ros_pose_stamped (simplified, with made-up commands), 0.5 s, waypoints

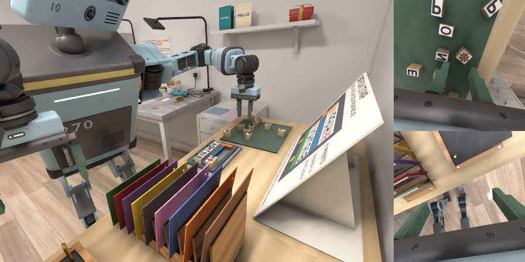R 406 -158 161, -1 0 -100, 0 -100 0, 110. L 327 538 77, -1 0 -100, -98 -22 1, 35. Base. Camera 785 -124 366, -70 59 -41, 67 74 -7
right_pose: {position: {x: 0.4059, y: -0.1584, z: 0.1614}, orientation: {x: 1.000, y: 0.000, z: -0.003, w: 0.000}}
right_gripper: {position: 0.1100}
left_pose: {position: {x: 0.3269, y: 0.5382, z: 0.0766}, orientation: {x: 0.780, y: -0.625, z: -0.002, w: 0.004}}
left_gripper: {position: 0.0350}
base: {forward: 0.0000, left: 0.0000, turn_left: 0.000}

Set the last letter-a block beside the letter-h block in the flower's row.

right_pose: {position: {x: 0.4060, y: -0.1584, z: 0.1613}, orientation: {x: 1.000, y: 0.000, z: -0.003, w: 0.001}}
left_pose: {position: {x: 0.2914, y: 0.6484, z: 0.0657}, orientation: {x: 0.780, y: -0.625, z: -0.002, w: 0.003}}
